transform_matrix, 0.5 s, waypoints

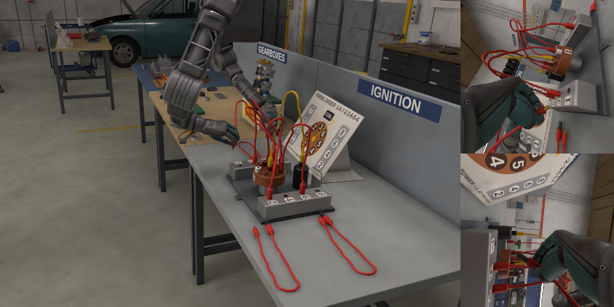R -158 73 960, 49 82 -29, -69 58 44, 10, tips 17 35 124, 21 61 125, 4 60 124, -13 56 122. L -3 97 936, -63 -37 -68, 74 -54 -39, 10, tips 15 -36 124, 21 -61 125, 4 -61 125, -12 -56 122. Base. Camera 101 1534 1500, -6 -92 -39, -100 6 2
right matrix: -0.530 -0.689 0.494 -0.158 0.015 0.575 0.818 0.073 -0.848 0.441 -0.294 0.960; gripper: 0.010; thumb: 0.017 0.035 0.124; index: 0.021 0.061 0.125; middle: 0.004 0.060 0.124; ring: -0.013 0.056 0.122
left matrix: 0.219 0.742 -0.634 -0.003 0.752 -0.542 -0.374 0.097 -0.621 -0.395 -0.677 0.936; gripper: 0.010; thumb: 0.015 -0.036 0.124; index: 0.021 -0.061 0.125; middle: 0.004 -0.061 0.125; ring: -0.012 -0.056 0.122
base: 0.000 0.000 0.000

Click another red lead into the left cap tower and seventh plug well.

right matrix: -0.307 -0.822 0.479 -0.160 -0.028 0.511 0.859 0.091 -0.951 0.251 -0.179 0.968; gripper: 0.000; thumb: 0.017 0.049 0.119; index: 0.021 0.051 0.122; middle: 0.004 0.058 0.123
left matrix: 0.246 0.542 -0.804 -0.020 0.495 -0.783 -0.376 0.145 -0.833 -0.305 -0.461 0.943; gripper: 0.000; thumb: 0.017 -0.056 0.116; index: 0.020 -0.048 0.120; middle: 0.004 -0.054 0.123; ring: -0.012 -0.056 0.121
